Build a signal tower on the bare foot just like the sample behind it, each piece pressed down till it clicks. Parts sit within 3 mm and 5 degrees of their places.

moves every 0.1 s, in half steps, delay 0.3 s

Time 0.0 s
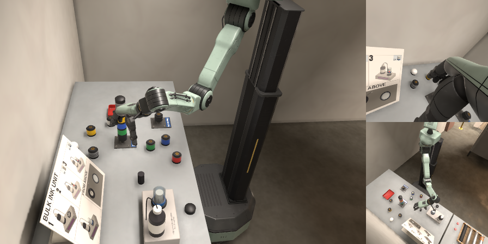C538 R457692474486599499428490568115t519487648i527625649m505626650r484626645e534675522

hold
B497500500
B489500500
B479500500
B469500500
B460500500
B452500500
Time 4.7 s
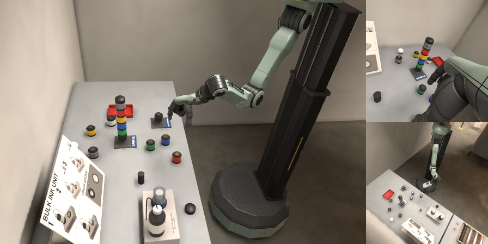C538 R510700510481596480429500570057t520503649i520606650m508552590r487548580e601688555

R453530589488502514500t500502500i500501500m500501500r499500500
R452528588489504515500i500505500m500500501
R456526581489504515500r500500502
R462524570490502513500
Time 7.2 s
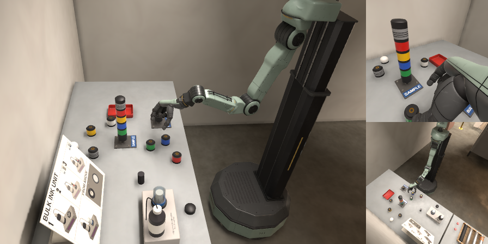C538 R488736547462585464431500573050t520508649i520603650m508552590r487548580e608721578

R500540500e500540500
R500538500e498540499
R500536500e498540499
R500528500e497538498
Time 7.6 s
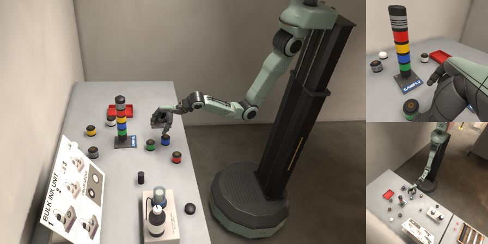C538 R488746547462585464431500573050t520508649i520603650m508552590r487548580e608730578

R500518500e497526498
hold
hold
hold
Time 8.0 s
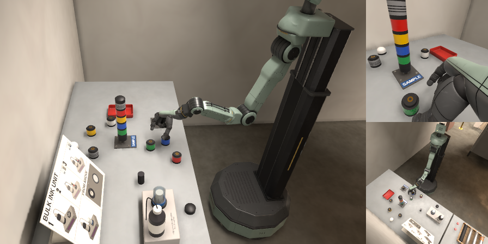C538 R488752547462585464431500573050t520508649i520603650m508552590r487548580e608738578

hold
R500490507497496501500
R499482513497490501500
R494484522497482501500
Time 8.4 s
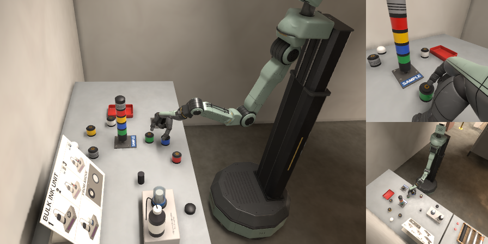C538 R488752547462585464431500573050t520508649i520603650m508552590r487548580e608737578

R489490526496476502500
R485496533495472504500
R482500536493468505500
R477504535493464505500
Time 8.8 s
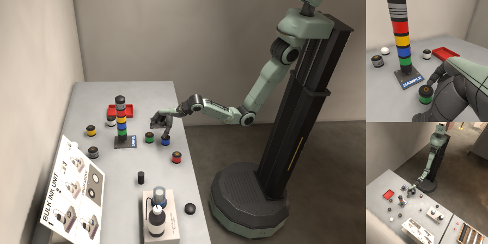C538 R487749550465584459424501565050t520508649i520603650m508552590r487548580e608738582

R474510536493464505500
R473518538494466503500
R473522538492466502500
R477522535492468502500
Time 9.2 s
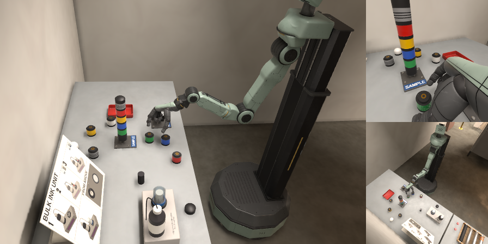C538 R483749557475581447410500544050t520508649i520603650m508552590r487548580e605738588

R479522532495474501500
R484518523497480501500
R491510516497486501500
R495506509
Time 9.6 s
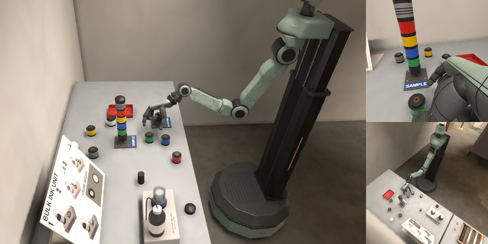C538 R479754564488578438402501520050t520508649i520603650m508552590r487548580e598735594

hold
R500500500500500500500
hold
R501502498t500504500i500498500
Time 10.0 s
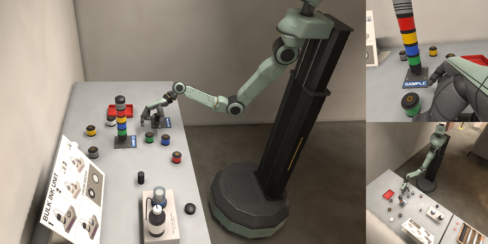C538 R477756567493577436401500512050t520508649i520603650m508552590r487548580e595733596

R499510490500498500500t500507500i500495500
R498520480500494500500
R497528473500494500500t500505500i500495500
R496532470500494500500t500504500i500495500
R497534468t500504500i500495500
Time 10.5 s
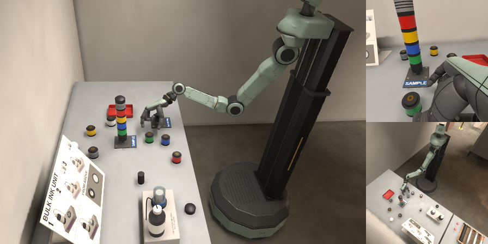C538 R477758565494577436400501509042t520514649i520599650m508552590r487548580e595733596

R496532470501498503500t500504500i500495500
R500526477t500504500i500495500
R500516484500500500500i500495500
R501508491t500503500i500495500
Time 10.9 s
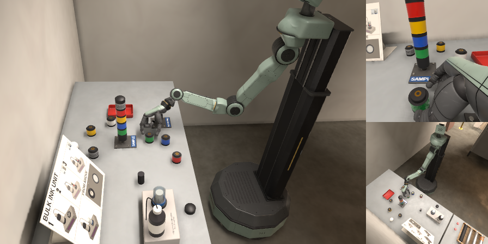C538 R476765558496577436400500506035t520518649i520594650m508552590r487548580e594733594

Rt500503500i500495500
Rt500504500i500495500
Ri500496499r500500499
Rt501513498i502487497m500500497r500500497
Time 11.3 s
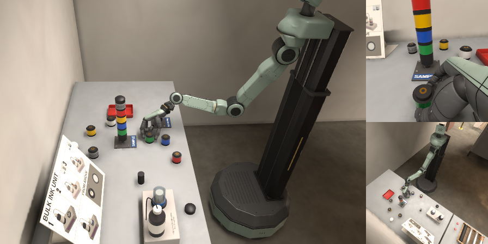C538 R476767556496577436400500506029t520522649i520588650m508552590r487548580e594733593

Rt502522495i503478494m500499496r500500496
Rt502525494i503476494
Rt502526494i503475494m500500496r500500496
Rm500500496
Rm500500496r500500497
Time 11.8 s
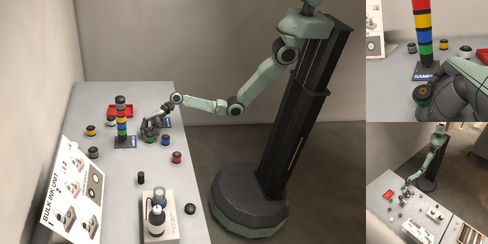C538 R476768556496577436400500506026t520523648i520586649m508552587r487548577e594733593

R500496500m500500496r500501497
R499478502
R501458505m500500496r500501497
R506442517500504500500
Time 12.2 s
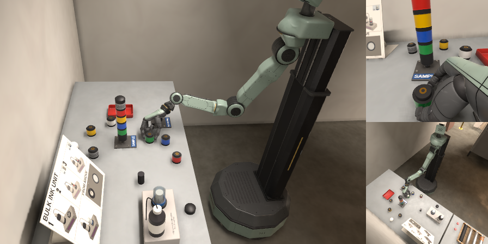C538 R476767556496577436400500506026t520524648i519586650m508552582r487549573e594733593

R512438530500508500500m500501497r500501497
R525442549500514500500
R534450568500522500500
R540456583498530499500t501525494m500502499r500501499
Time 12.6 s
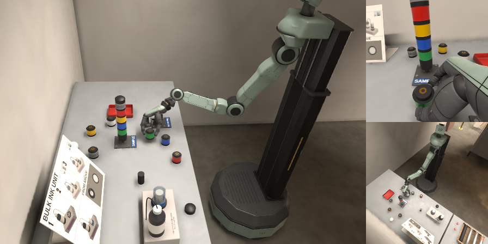C538 R477758558494577436400500508026t520524648i519586650m508552578r487550570e595733594

R540462590498532499500
R541470593500534500500
R542476596501534498500
R542482596501534498500
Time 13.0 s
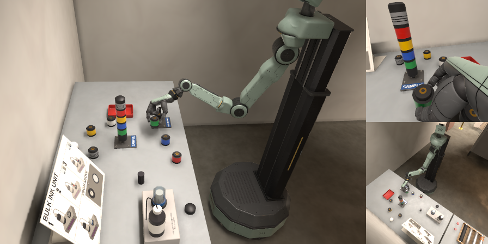C538 R485746577480576439405500530027t519524648i519586650m508554576r487551568e605737596

R541486593500532500500
R533490582500528500500
R525498565501524498500
R510508538501518498500
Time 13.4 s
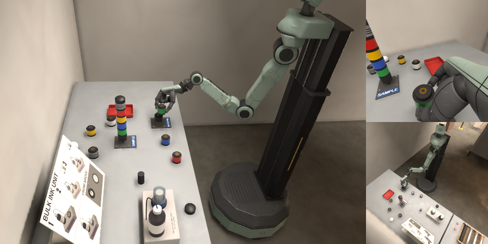C538 R493741598465576446416500554027t519524648i519586650m508554576r487551568e615740598

R498516515500512500500
R495512501
hold
hold
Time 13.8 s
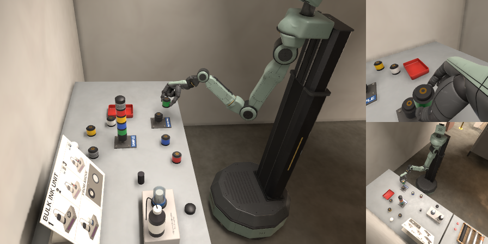C538 R496742608459576451423500564027t519524648i519586650m508554576r487551568e619741598

hold
R489502487501500498500
R477506473
R469510466
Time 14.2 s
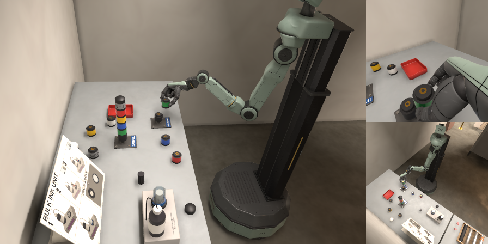C538 R495743607458577451424500565027t519524648i519586650m508554576r487551568e619741598

R470512464
R474514469
R480514475
R487514483
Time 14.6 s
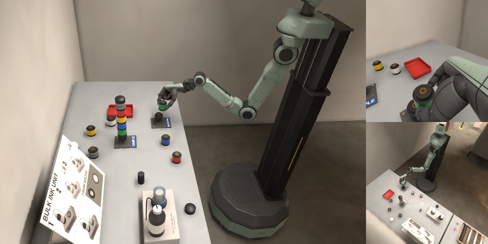C538 R489746600459577451424500565027t519524648i519586650m508554576r487551568e615741597

R492514491
R497514498
R500514500
R500514500
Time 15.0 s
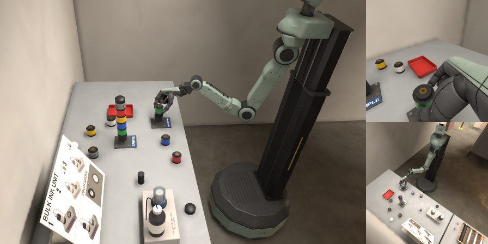C538 R486748597459577452424500565027t519524648i519586650m508554576r487551568e614740596

R500514500
R502520501
R502526501
R500530500
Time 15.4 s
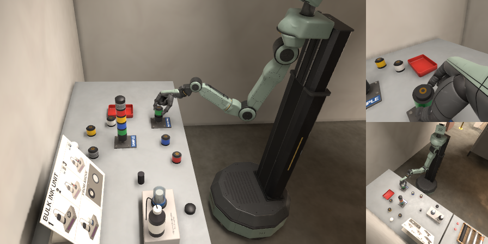C538 R486751597458577451424500565027t520524648i519586650m508554576r487551568e615741596

R500532500
R501532498
R501524498
R499516497
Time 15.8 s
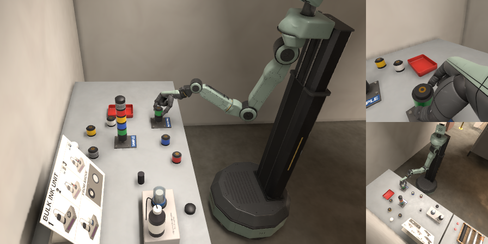C538 R486753597457576451424499565027t523523648i520586650m508554576r487551568e616741596

R499506497
R501498498
R501494498
R500494500t501525495
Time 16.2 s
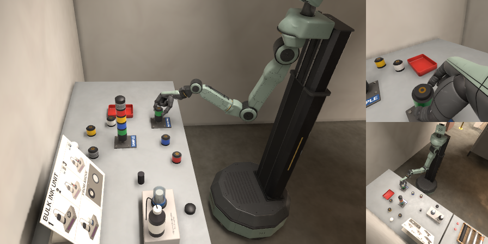C538 R486752597458577452424499565027t522523648i520586650m508554576r487551568e616741596

R500494500500500500500
hold
hold
R500498500t501513498i502487498
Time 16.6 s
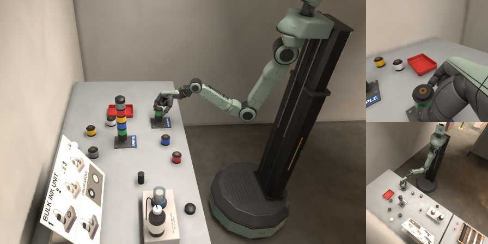C538 R486752597458577452425500566028t521523649i519586650m508554576r487551568e615741595

R500500500t501500500i500499500
Rt500499500i500501500
R502500501
R510486510t500500499i500501500
R519468518t500499500
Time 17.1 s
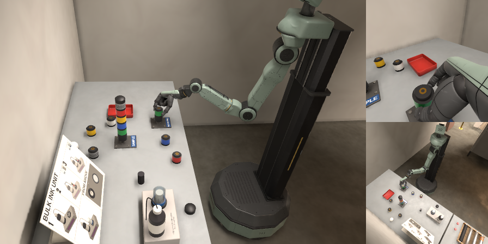C538 R486752597458577452425500566030t521521649i519587650m508554576r487551568e615741595

R531452523500502500500t500495500i500504500m500500501r500500501
R537446517500504500500t499493500i500508500m500499506r500498506
R541450494501508498500t499491500i500511500m500500507r500499506
R544460468499512497500t499491500i500512500m500500507r500499506
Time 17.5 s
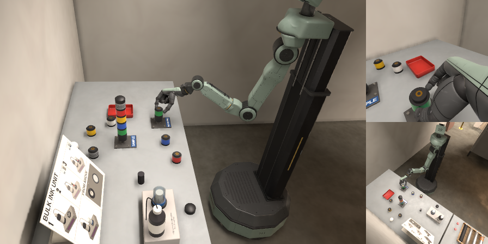C538 R490746600457577452425500566032t520520649i519589650m508554576r487551568e616741596

R546472441501514498500m500500507r500499506
R543486421501514498500m500499506r500499505
R538508411500512500500m500499505r500499504
R533532408499510497500
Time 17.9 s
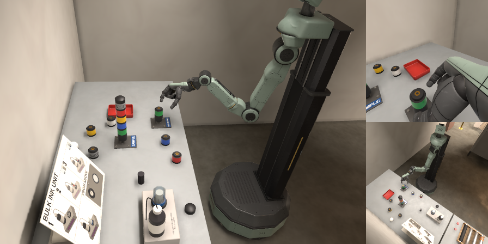C538 R499736594454577456431500572049t519510649i519602650m508554585r487550575e621742594

R529546406499506497500
R524552410500504500500
R517556422500502500500
R509556436498502499500
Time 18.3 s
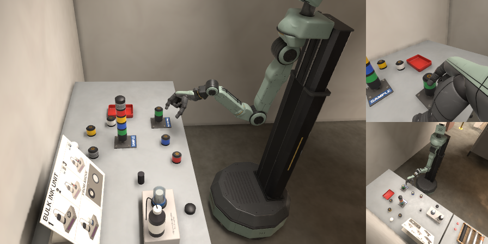C538 R507742575451578461437500578050t519508649i519604650m508553589r487549579e629743590

R502548457
R497536477
R496518491
R499504497500500500500
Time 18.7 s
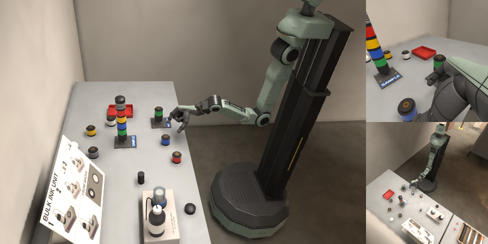C538 R509753561450578462439500579050t519508649i519604650m508553590r487549579e633744589

R500500500
hold
R498502499t500502500i500498500
R492510493t500505500i500495500
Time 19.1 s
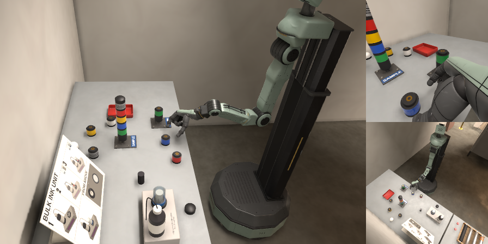C538 R509756560450578462439500579050t519508649i519604650m508553590r487549579e634744589

R484520488t500505500
R478528483t500505500i500495500
R476532481t500504500i500495500
R474534480t500504500i500495500
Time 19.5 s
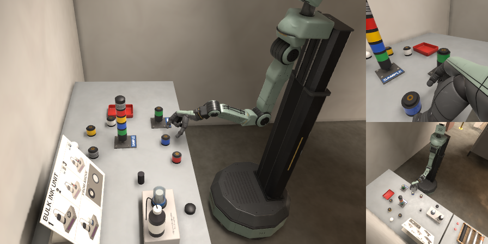C538 R507758558450578462439500579045t519512649i519600650m508553590r487549579e632744588

R476530481t500504500i500495500
R483524486t500504500i500495500
R487518490t500504500i500495500
Rt500504500i500495500
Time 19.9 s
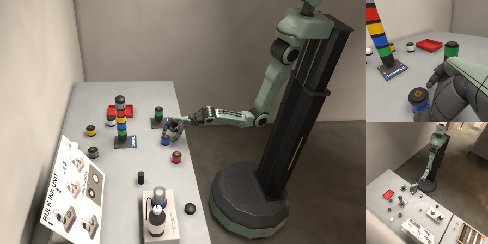C538 R501765554450578462439500579037t519517649i519594650m508553590r487549579e628743586

R498502499t500504500i500495500
Rt500504500i500495500
Rt500504500i500498500
Rt501504499i501495499
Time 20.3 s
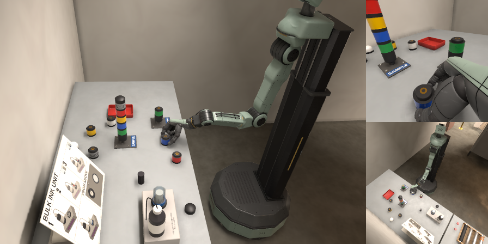C538 R499768553450578462439500579029t519522649i519588650m508553589r487549579e627743586

Rt501514498i502485497m500500497r500500497
Rt502523495i503476494m500499496
Rt502525494i503475493r500500496
Rt503527494i504475493m500500496r500500497
Rm500500496r500500497
R500496500t502526494m500500496r500500497
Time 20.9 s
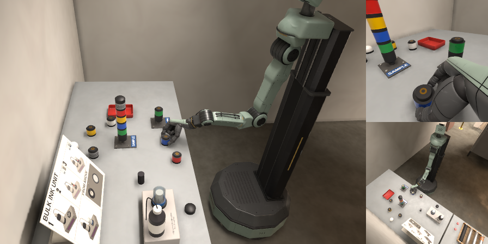C538 R499768553450578462439500579026t519524648i520585650m508552586r487549576e627743586

R502480501m500500496r500501497
R504460505
R512450516501504498500m500500496r500501497
R520446530501510498500
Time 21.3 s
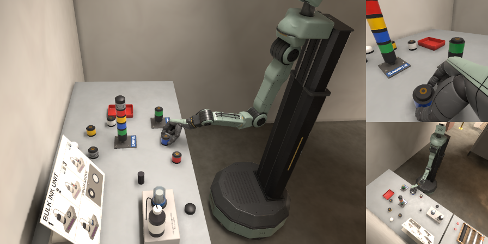C538 R500766553450578462439500579026t519524648i520585650m508552581r487549572e627743586

R532452549500516500500m500501497r500501497
R543460566500524500500
R547468578500528500500
R550474585500530500500m500501499r500501499
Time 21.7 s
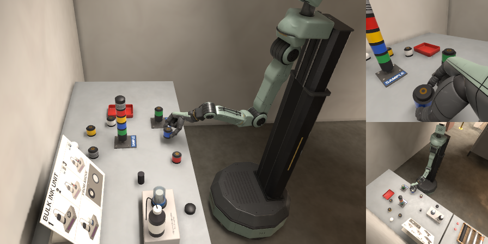C538 R504755559448578465445500583026t519524648i520585650m508553577r487550569e628743586

R552478586500530500500
R552482586501530498500
R551482587501532498500
R551482587501532498500
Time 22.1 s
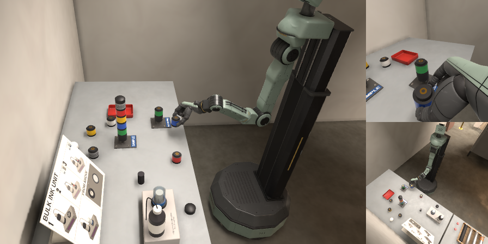C538 R516748580441578478466501594027t519524648i520585650m508554576r487551567e635744590

R551482587501532498500
R551482587503532499500
R551482587503532499500
R550482585500532500500
